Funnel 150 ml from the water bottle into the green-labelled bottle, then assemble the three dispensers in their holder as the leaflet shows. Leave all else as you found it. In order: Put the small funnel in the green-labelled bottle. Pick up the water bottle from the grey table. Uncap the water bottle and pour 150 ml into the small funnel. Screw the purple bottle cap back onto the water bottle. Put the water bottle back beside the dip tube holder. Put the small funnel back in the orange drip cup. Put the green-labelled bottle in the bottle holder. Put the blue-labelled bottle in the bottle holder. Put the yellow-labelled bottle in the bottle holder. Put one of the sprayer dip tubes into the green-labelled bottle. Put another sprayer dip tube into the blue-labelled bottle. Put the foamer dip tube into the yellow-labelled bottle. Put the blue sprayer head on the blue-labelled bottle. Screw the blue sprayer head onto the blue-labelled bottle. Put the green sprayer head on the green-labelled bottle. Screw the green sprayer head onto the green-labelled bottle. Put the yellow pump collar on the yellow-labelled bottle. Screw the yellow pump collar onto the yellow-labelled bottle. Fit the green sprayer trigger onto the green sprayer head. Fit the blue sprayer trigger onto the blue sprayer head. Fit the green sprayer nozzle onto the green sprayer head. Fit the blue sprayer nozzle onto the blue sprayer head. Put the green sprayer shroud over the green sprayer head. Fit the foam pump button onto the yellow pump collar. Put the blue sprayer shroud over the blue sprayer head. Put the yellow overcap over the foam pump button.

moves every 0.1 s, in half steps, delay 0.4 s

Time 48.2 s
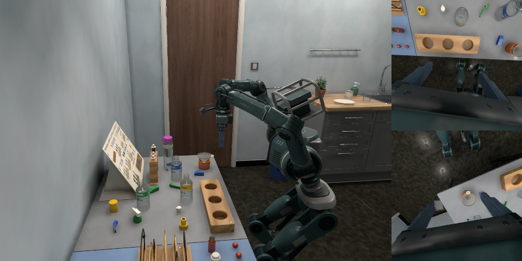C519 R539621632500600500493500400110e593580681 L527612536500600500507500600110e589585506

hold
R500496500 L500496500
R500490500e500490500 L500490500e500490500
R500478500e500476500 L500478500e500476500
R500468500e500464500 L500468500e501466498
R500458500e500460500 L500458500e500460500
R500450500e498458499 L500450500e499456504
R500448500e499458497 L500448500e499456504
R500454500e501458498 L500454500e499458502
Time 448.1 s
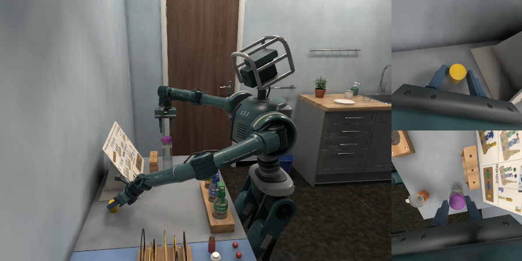C519 R458627607500600499401500489039e500592665 L406677514427564524532500595048e506609470

L500500500500500500496
hold
L500500500500500500496
hold
hold
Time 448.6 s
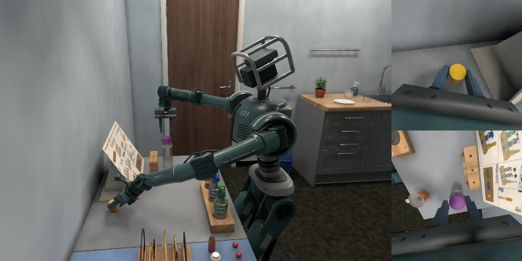C519 R458627607500600499401500489039e500592665 L406677514427564524532500595040e506609470

L500498500500500500496
L500490500
L500478500
L500466500
L500462500500500500506
L500474500
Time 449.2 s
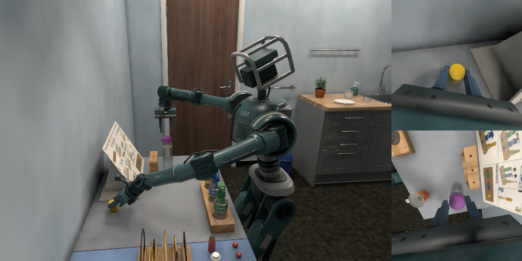C519 R458627607500600499401500489039e500592665 L406677514427564524532500595035e506609469

hold
hold
L505496503500502500500
L535480509497512498500e509466475
L570460513491522492500e522444452
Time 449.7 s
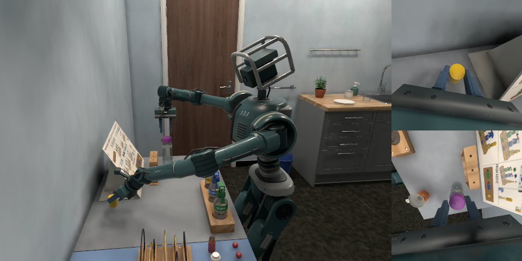C519 R458627607500600499401500489039e500592665 L406670514428564524532500595034e507605467

L599446518487532487500
L613438525486540486500e538422446
L618434528486546486500e541422453
L620432529488550485500
L619430531490554486500
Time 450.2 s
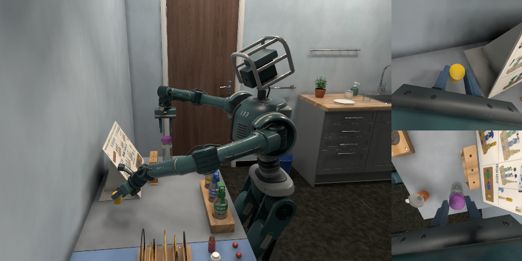C519 R458627607500600499401500489039e500592665 L413665516431567528539502592034e509599462

L618430533490556486500
L618430535493560486500
L619430538496562488500e529486478
L619430541501564491500e522488486
L622432545504566491500e513494492
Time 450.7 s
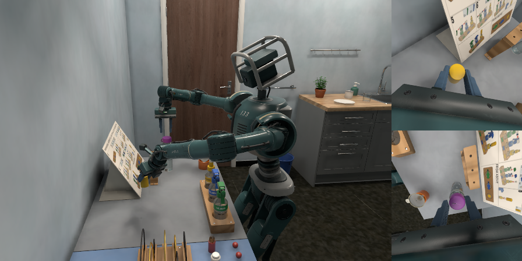C519 R458627607500600499401500489039e500592665 L444648522455578543574505567034e520582449

L622436547508566491500e504500498
L624442551511566491500e497504501
L628452554517568492500e490504508
L628462556522568493500
L620482558523564494500
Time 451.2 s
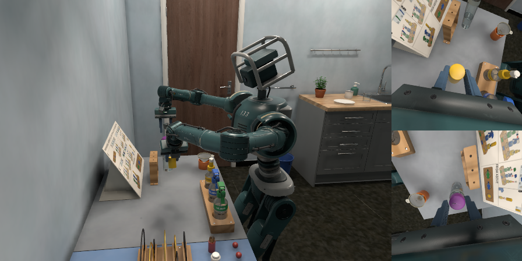C519 R458627607500600499401500489039e500592665 L476630532491582556598499518034e528579443

L606506554525558495500
L574532537522544496500e471548519
L542546520517530497500e479544513
L517534507509516497500e488526511
Le497506505
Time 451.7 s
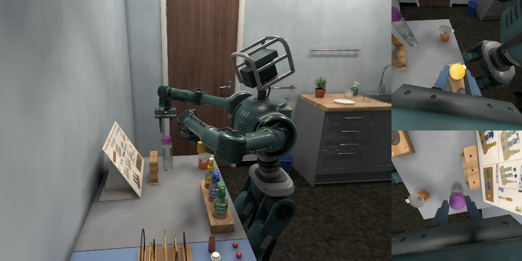C519 R458627607500600500401500489039e500592665 L508619546531573561591496459034e524582445

Re500502500 L500500500
Le500498500
hold
L500502500
hold
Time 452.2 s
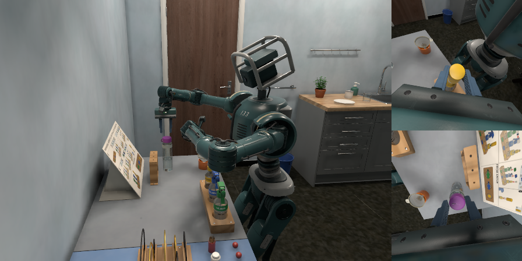C519 R458627607500600500401500489039e500593665 L519627552548564560578500437034e519590448

L496504499499500502500
L494508498
L494510498499500502500
L498510499
L500510500
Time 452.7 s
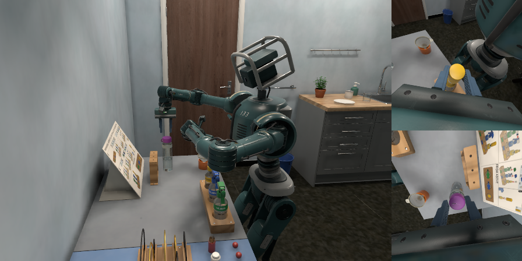C519 R458627607500600500401500489039e500592665 L519626552548564560578500438034e519590448

L500512500
L500512500
L500512500
L500512500
L500512500
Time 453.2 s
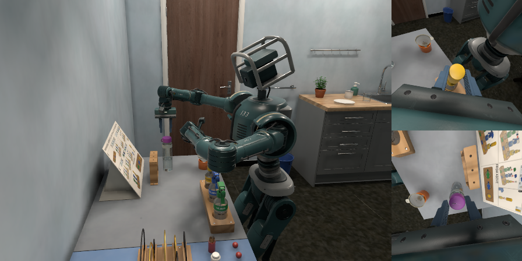C519 R458627607500600499401500489039e500592665 L518629552547565560578500437034e519591449

L500512500
L500512500
L500510500
L500510500
L500512500500500500506
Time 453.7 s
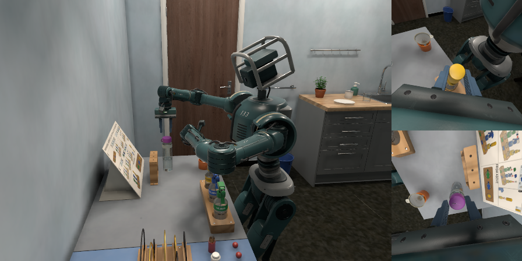C519 R458627607500600499401500489039e500592665 L518632552547565560578500437034e519592449

L499512502
L499512502
L501512503
L501512503
L500512500
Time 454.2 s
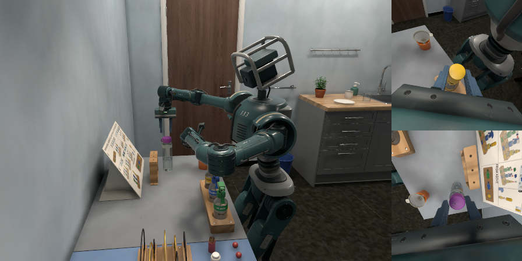C519 R458627607500600499401500489039e500592665 L518635552547565560578500437036e519594449

L500512500
L500512500
L500510500
L500510500
L500512500
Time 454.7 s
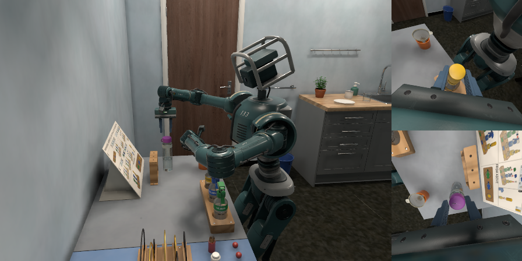C519 R458627607500600499401500489039e500592665 L518638552548565560578500437036e519596449

L500514500
L500518500
L500500500500500500500
hold
hold
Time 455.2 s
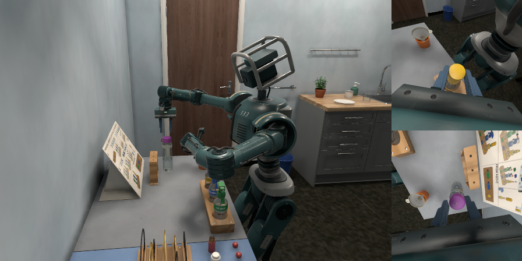C519 R458627607500600499401500489039e500592665 L518640552548564560578500438036e519597449

hold
hold
hold
R500500500500500500540 L500500500498500499515
R500500500500500500540
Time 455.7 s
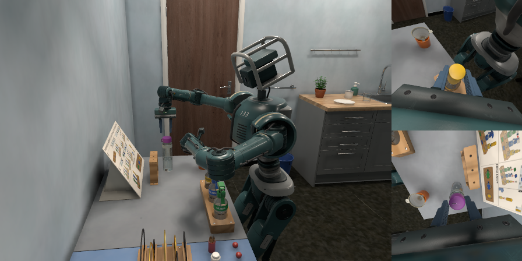C519 R458627607500600500401500489039e500592665 L518641552548564560578500438036e519598449

R500500500500500500540
R500500500500500500540
R500500500500500500540
R500500500500500500540
R500500500500500500532
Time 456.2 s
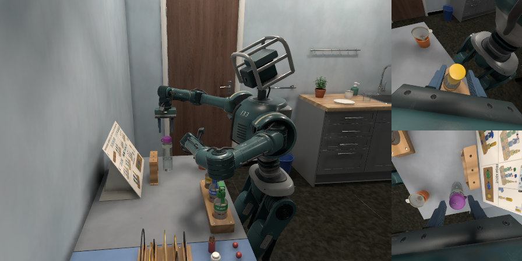C519 R458627607500600499401500489056e500592665 L518641552548565560578500438051e518598449

hold
hold
hold
hold
L489486488
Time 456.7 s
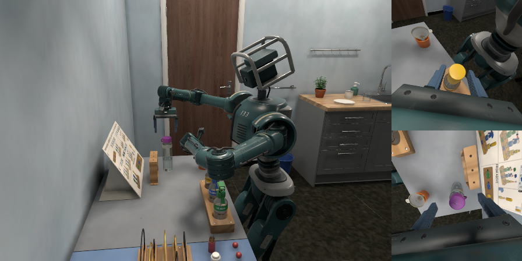C519 R458627607500600499401500489101e500592665 L518641552548565560578500438051e518598449

L477468470499500502500
L464454450498500503500
L459448435494500506540
L458446415487500508540e538456468
L458448400481500514540e544450467
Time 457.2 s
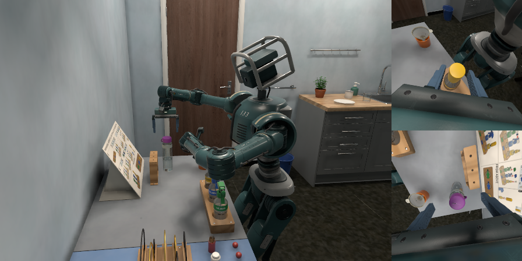C519 R458627607500600499401500489110e500592665 L516638550548565559578500438051e519597449

L463456386476500518540
L465468379472500520538
L470484372471500522500
L472494369470502523500e555484472
L476506366467502524500e557490473
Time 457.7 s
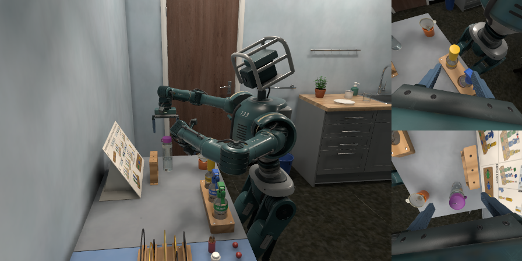C519 R458627607500600499401500489110e500592665 L506625529541575552578500438076e528588441

L476514366467500524500e554498476
L479518366470500521500e557508475
L480520364472500520500e554506480
L479518366472502520500
L480516367475502519500
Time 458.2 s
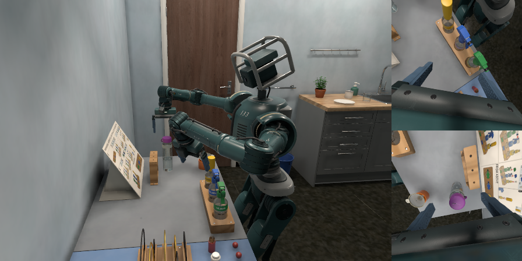C519 R458627607500600499401500489110e500592665 L498622495524592530578500438110e542584433

L480514374478500514500
L482510382482500512500
L483506400486500510500
L487502419488500507500
L492502451492500504500
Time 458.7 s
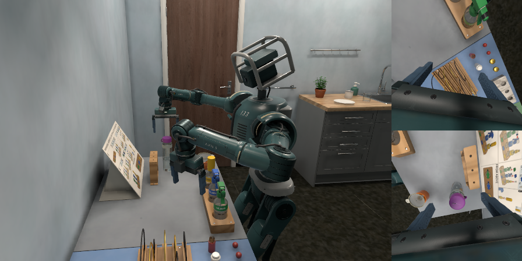C519 R458627607500600499401500489110e500592665 L493626460506599509578500438110e557586428

L496502481
hold
hold
L500500500
hold
